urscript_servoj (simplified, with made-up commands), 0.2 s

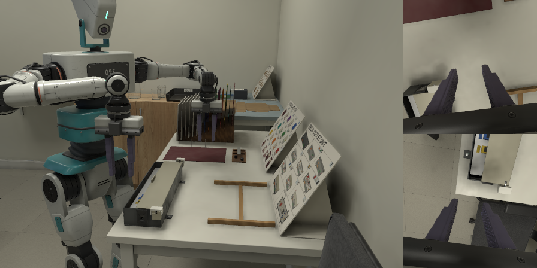R joints 87 50 -82 101 -91 96 -69, 468 -249 196, 0 0 -100, 87 50 0, 46. L joints 81 74 -84 121 86 -89 -13, 375 327 155, 0 0 -100, 87 49 0, 46. Torso joints 391. Base. Camera 1223 -912 579, -56 79 -26, 81 58 1
right: servoj([1.5124, 0.8748, -1.4325, 1.7650, -1.5926, 1.6721, -1.2035])
right: rq_move(163)
left: servoj([1.4136, 1.2837, -1.4681, 2.1082, 1.5055, -1.5502, -0.2337])
left: rq_move(163)
set_torso([0.391])
set_base([0.000, 0.000, 0.0000])

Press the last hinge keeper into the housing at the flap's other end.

halt
